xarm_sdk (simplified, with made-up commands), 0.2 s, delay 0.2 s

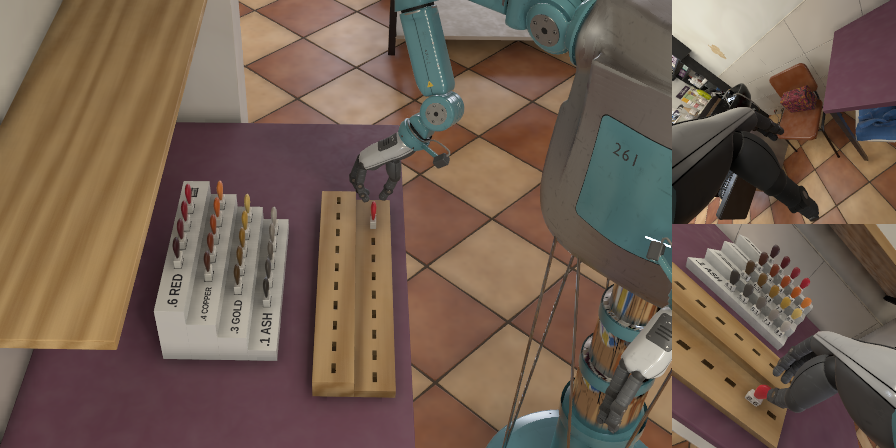R 184 -491 100, 6 -5 -100, 71 -70 7, 18, tips 15 30 125, 24 63 125, 7 63 125. L 373 169 270, 0 0 -100, -100 0 0, 96, tips 15 12 123, 21 -106 124, 4 -106 125. Base. Camera 1169 433 1247, -51 -54 -67, -72 69 0
right.set_servo_cartesian([183.8, -491.2, 100.4, 175.7, -0.3, 45.2])
right.set_gripper_position(156)
right.move_thumb(15.4, 30.3, 124.7)
right.move_index(24.4, 63.1, 125.5)
right.move_middle(6.7, 62.8, 124.9)
left.set_servo_cartesian([373.0, 169.3, 269.6, 180.0, 0.0, -90.0])
left.set_gripper_position(850)
left.move_thumb(15.2, 12.0, 123.1)
left.move_index(21.2, -105.7, 124.2)
left.move_middle(4.1, -106.2, 125.3)
base.move(0.0, 0.0, 0.0)

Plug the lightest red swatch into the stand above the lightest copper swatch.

right.set_servo_cartesian([182.9, -490.8, 85.8, 175.9, -0.2, 45.2])
right.set_gripper_position(151)
right.move_thumb(15.5, 32.3, 124.8)
right.move_index(23.9, 61.6, 125.5)
right.move_middle(6.7, 61.8, 125.4)
left.set_servo_cartesian([373.2, 169.4, 269.5, 180.0, 0.0, -90.0])
base.move(-0.1, 0.0, 0.0)
